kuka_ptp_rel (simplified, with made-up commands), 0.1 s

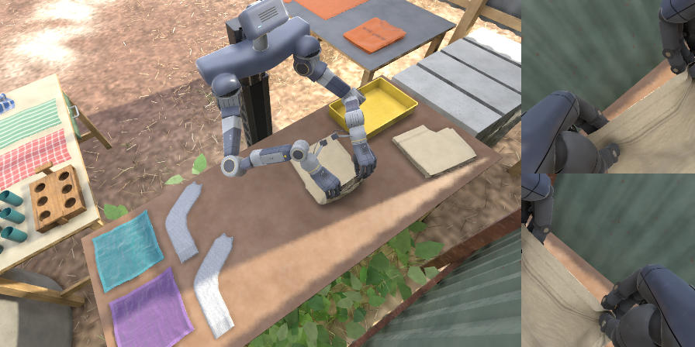R joints 24 64 -64 86 34 -68 39, 626 -43 946, 20 15 -97, 95 22 23, 0, tips 16 50 120, 22 60 127, 3 55 125, -13 51 122, -27 53 109. L joints 32 59 -60 91 34 -69 31, 623 100 944, 22 -14 -97, -95 20 -24, 0, tips 17 -46 122, 21 -61 126, 4 -59 125, -13 -54 122, -28 -56 110. Torso joints 520. Base. Camera 981 -501 1959, -50 21 -84, 52 85 -9

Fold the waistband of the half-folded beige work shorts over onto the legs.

R: PTP_REL {A1 0.15, A2 -0.03, A3 -0.02, A4 0.51, A5 -0.12, A6 -0.26, A7 0.19}
L: PTP_REL {A1 0.17, A2 -0.05, A3 -0.02, A4 0.50, A5 -0.10, A6 -0.24, A7 0.15}
SET_base({forward -4.5, left 0.0, turn_left 0.00})
